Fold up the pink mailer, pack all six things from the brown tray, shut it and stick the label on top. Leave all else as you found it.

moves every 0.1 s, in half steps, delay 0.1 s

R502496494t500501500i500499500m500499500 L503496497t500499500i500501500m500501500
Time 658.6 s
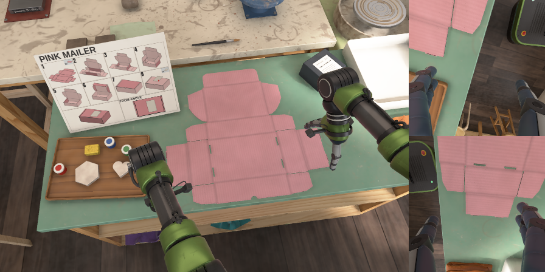C564 R582710345500600500469500595126t500425646i512574647m488574647e605624285 L464718297500600500531500405126t500575645i512426647m488426647e495633240

R502488515511510499500t500509500i500491500m500491500 L493486515510490509500t500491500i500509500m500509500
R500476546530524499500t500512500i500488500m500488500 L482468545522478524500t500488500i500512500m500512500
R499462571544538499500t500511500i500489500m500489500 L474450570534464533500t500489500i500511500m500511500
R499452579550544501500t500510499i500490499m500490499 L473438582539458537500t500489500i500511500m500511500
R501446580549548503500t500511500i500489500m500489500 L473432580542454534500t500489500i500511500m500511500
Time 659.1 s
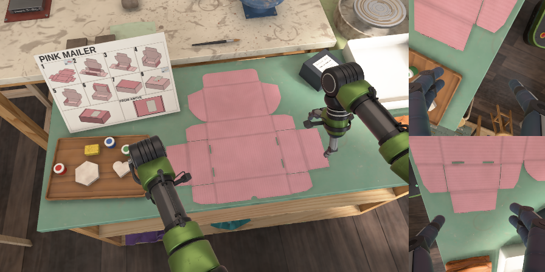C564 R581706354502598518484483597107t500437646i512561647m488561647e606628282 L460713306485598512544518412107t500563646i512438647m488438647e497636238

R502444576548550506500t500511500i500489500m500489500 L476428576545454531500t500489500i500511500m500511500
R502442568548550508500t500512500i500488500m500488500 L480426571546452527500t500489500i500511500m500511500
R502440561546550512500t500511500i500489500m500489500 L486424567547450523500t500489500i500511500m500511500
R504438554543552515500t500511500i500489500m500489500 L492424558547448517500t500489500i500511500m500511500
R506436548542552519500t500511500i500488500m500488500 L496424553548448513500t500489500i500511500m500511500
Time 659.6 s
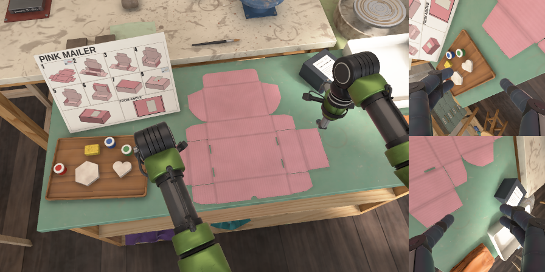C564 R581693371511586549522450584073t500454646i512545647m488545647e609634277 L454697323456584532563554445074t500546646i512455647m488455647e502640235

R509440540539552523500t500501500i500499500m500499500 L500428546548448506500t500493500i500506500m500506500
R509442532538552526500t500510498i500492499m500492499 L506430542549450503500t500491498i500507499m500507499
R511444526535550528500t500504500i500496500m500496500 L512434535551450497500t500497500i500504500m500504500
R511446520534550531500t500505500i500495500m500495500 L516438530552452493500t500491498i500507499m500507499
R511446512533548535500t500510499i500492499m500492499 L520442525552452487500t500479495i500517497m500517497
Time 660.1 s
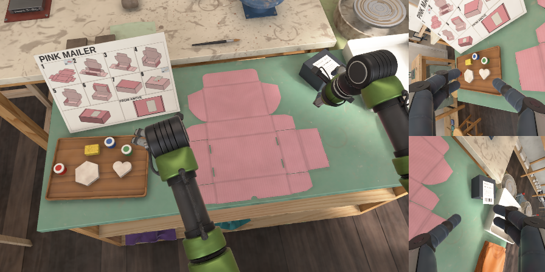C564 R583680380520572566560438550052t500465645i512534647m488534647e611640271 L455681334439569539574567497052t500535645i512465646m488465646e506643232

R511450505532548539500t500522494i500483496m500483496 L525446520551454482500t500493499i500505499m500505499
R511452499529546542500t500499500i500500501m500500501 L533448516551456478500t500506502i500497501m500497501
R509454492528544544500i500505501m500505501 L536452513551460476500
R508458488525538541500 L535458509547466477500
R506466487520530536500 L530468505538474478500
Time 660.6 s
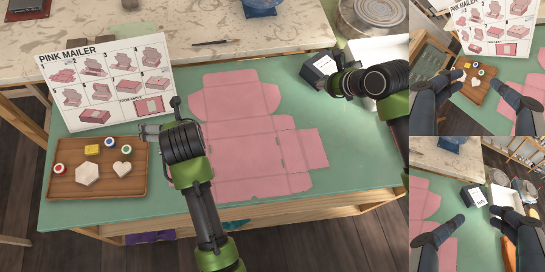C564 R586669381524564573589455509044t500469645i512530647m488530647e615647263 L461669338434562543575547547046t500532646i512468647m488468647e510648227

R505478491514518523500 L520478502526482485500t500501500
hold
R501496498 L503496499
hold
R501498498500500500500
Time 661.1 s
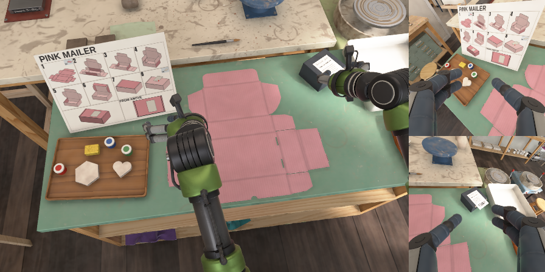C564 R586666380524561575594467496049t500466645i512533647m488533647e616650259 L464666339435562545573533560049t500534646i512467647m488467647e512650224

hold
hold
L501496496
R502496494 L502496494
hold
hold
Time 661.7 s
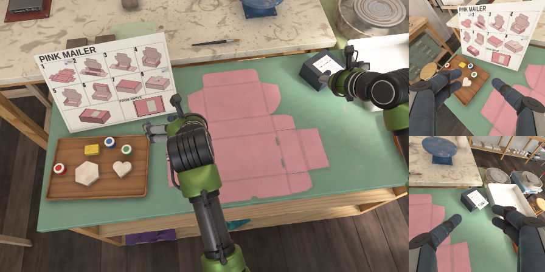C564 R586665380524561575594467496049t500466645i512533647m488533647e616650258 L464665339435561545573533560049t500534646i512467647m488467647e512650224

hold
B500501499
B502508494
B506522484
B510536473
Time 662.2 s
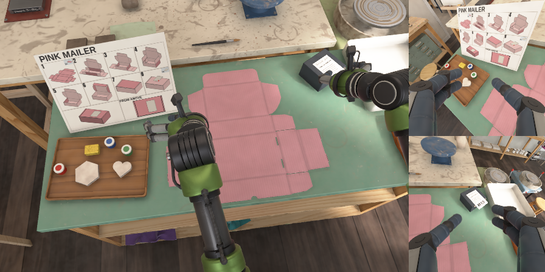C564 R588665380525561575595468495049t500466645i512533647m488533647e616650258 L465665340435561546573533559049t500534646i512467647m488467647e512650224

L486502498 B512546465
B514551462
B514551462
B512545466
R512500498 B509534474
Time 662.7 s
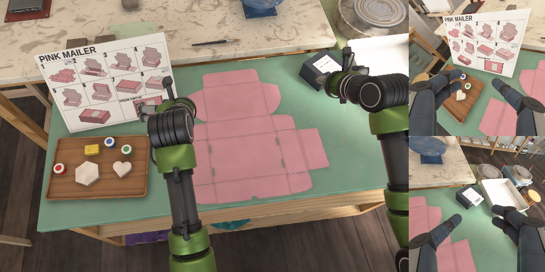C564 R585665377535561571593467483049t500466645i512533647m488533647e601650253 L459666354443562554581532549049t500534646i512467647m488467647e493650233

L515494496 B505520485
hold
hold
hold
hold
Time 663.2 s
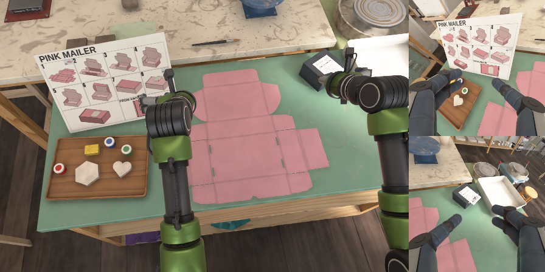C564 R589665376537561570592468479050t500466645i512533647m488533647e595650251 L461665358444561556583533546049t500534646i512467647m488467647e486650236

hold
hold
hold
hold
hold
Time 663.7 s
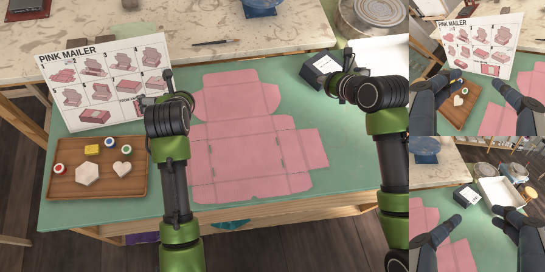C564 R587665377537561570592467479050t500466645i512533647m488533647e594650252 L459666359445562556583533546049t500534646i512467647m488467647e486650236

hold
hold
hold
R498500498 L498500498
R498506498e500506504 L498506498e500506504
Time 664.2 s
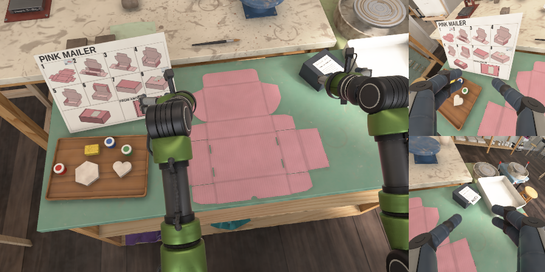C564 R587665376537561570592467479050t500466645i512533647m488533647e595650251 L459665358444562556583533546049t500534646i512467647m488467647e486650236

R500518498e500518504 L500518498e500518504
R500530496e500530504 L500530496e500530504
R502540498e500540504 L502540498e500540504
R500550498e500546502 L500552498e500546502
R500558498e500550502 L500560498e500550502
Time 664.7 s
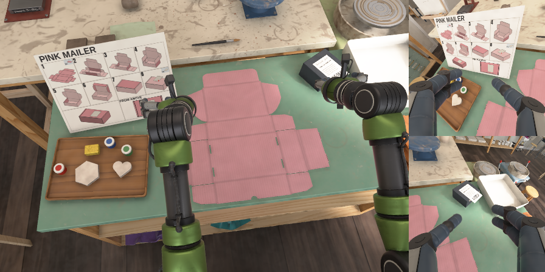C564 R587672376537561570592467479050t500466645i512533647m488533647e595655251 L459672358444562556583533546049t500534646i512467647m488467647e486655236

R500558498e500550502 L500558498e500550502
R500554498e500550502 L500552496e500550502
R500548496e500548504 L500548496e500548504
R500548496e500548504 L500548496e500548504
R500546498e500548504 L500546498e500548504
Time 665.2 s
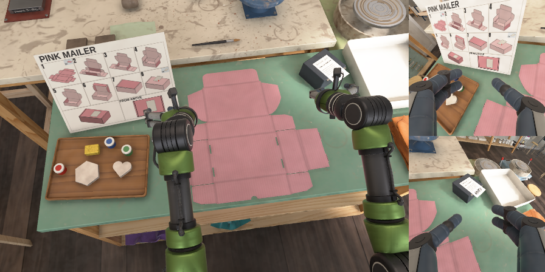C564 R587684376537561570592467479050t500466645i512533647m488533647e595666251 L459684358444562556583533546049t500534646i512467647m488467647e486667236

R500548498e500548504 L500548498e500548504
R500548498e500548504 L500548498e500548504
R500548498e500548504 L500548498e500548504
R500548498e500548504 L500548498e500548504
R500548498e500548504 L500548498e500548504
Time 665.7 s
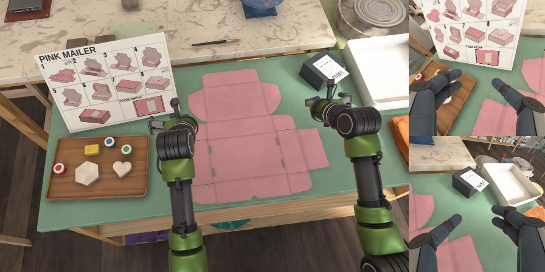C564 R587696376537561570592467479050t500466645i512533647m488533647e595678251 L459696358444562556583533546049t500534646i512467647m488467647e486678236

R500550498e500548504 L500548498e500548504
R500548498e500548504 L500548498e500548504
R500546498e500548504 L500548498e500548504
R500546498e500548504 L500548498e500548504
R500546498e500548504 L500546498e500548504
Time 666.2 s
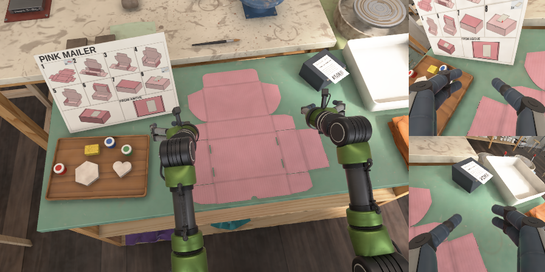C564 R587707376537561570592467479050t500466645i512533647m488533647e595689251 L459707358444562556583533546049t500534646i512467647m488467647e486689236

R500548496e500548502 L500548498e500548504
R500548496e500548502 L500546498e500548504
R500544498e500548504 L500544498e500548504
R500536498e499546508 L500536496e499548506
R500524498e499534506 L500524498e499534506
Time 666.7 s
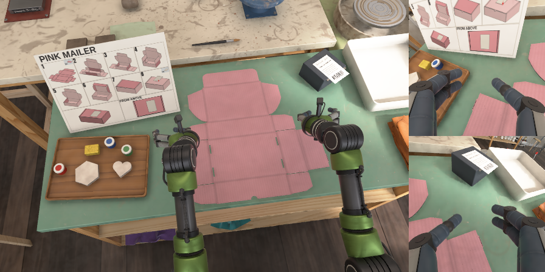C564 R587718376537561570592467479050t500466645i512533647m488533647e595702251 L459718358444561556583533546049t500534646i512467647m488467647e486703236

hold
L500502498
hold
hold
hold
